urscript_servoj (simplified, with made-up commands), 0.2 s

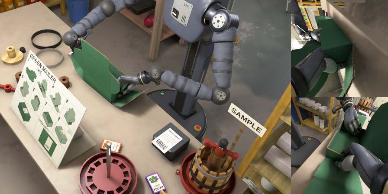R joints 54 26 -55 61 95 -92 -65, 514 -145 21, -33 -4 -94, -12 99 0, 1, tips 15 38 124, 18 55 125, 5 55 125, -12 47 119, -27 52 109. L joints 23 36 -53 114 13 -43 -35, 524 70 28, 78 11 -62, -12 99 3, 0, tips 14 -42 124, 17 -54 125, 4 -53 125, -12 -52 122, -27 -53 108. Torso joints 688. Base. Camera 1146 917 1140, -47 -50 -73, -79 61 10
right: servoj([0.9395, 0.4610, -0.9549, 1.0724, 1.6625, -1.6140, -1.1296])
right: rq_move(251)
right: set_thumb([0.015, 0.038, 0.124])
right: set_index([0.018, 0.055, 0.125])
right: set_middle([0.005, 0.055, 0.125])
right: set_ring([-0.012, 0.047, 0.119])
right: set_little([-0.027, 0.052, 0.109])
left: servoj([0.4101, 0.6221, -0.9334, 1.9835, 0.2310, -0.7470, -0.6066])
left: rq_move(255)
left: set_thumb([0.014, -0.042, 0.124])
left: set_index([0.017, -0.054, 0.125])
left: set_middle([0.004, -0.053, 0.125])
left: set_ring([-0.012, -0.052, 0.122])
left: set_little([-0.027, -0.053, 0.108])
set_torso([0.688])
set_base([0.000, 0.000, 0.0000])

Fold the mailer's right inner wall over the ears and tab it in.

right: servoj([0.9374, 0.4542, -0.9590, 1.0528, 1.6589, -1.6131, -1.1383])
right: rq_move(224)
right: set_thumb([0.015, 0.032, 0.124])
right: set_index([0.019, 0.061, 0.125])
right: set_middle([0.005, 0.062, 0.126])
right: set_ring([-0.012, 0.062, 0.121])
right: set_little([-0.027, 0.062, 0.109])
left: servoj([0.3835, 0.6169, -0.9320, 1.9602, 0.1788, -0.7124, -0.6075])
left: set_thumb([0.019, -0.070, 0.109])
left: set_index([0.020, -0.036, 0.118])
left: set_middle([0.005, -0.046, 0.121])
left: set_ring([-0.012, -0.048, 0.120])
set_torso([0.687])
